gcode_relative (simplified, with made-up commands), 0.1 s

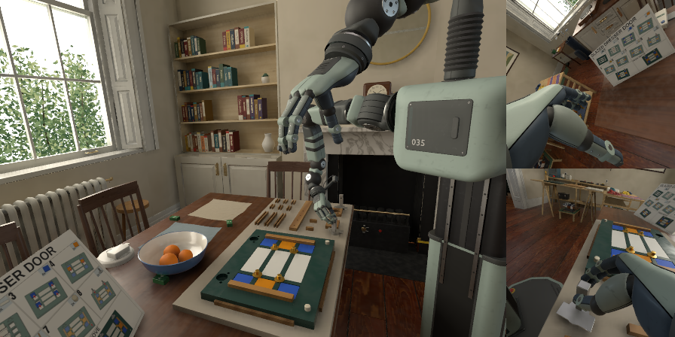R 104 -370 85, -32 55 -77, 87 50 0, 19, tips 13 23 105, 20 55 106, 6 56 106, -8 34 55. L 553 70 484, 0 0 -100, -100 0 0, 81, tips 13 10 103, 18 -89 104, 3 -89 105, -11 -90 102. Base. Camera 802 386 539, -42 -88 -23, -90 44 -6

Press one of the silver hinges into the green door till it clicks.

T1 G91 G1 X0.0 Y0.0 Z0.0 A0.0 B0.0 C0.0 S10.1
T1 M100 (thumb) 0.1 2.2 0.0
T1 M100 (index) 0.0 -2.7 0.1
T1 M100 (middle) 0.0 -2.3 0.0
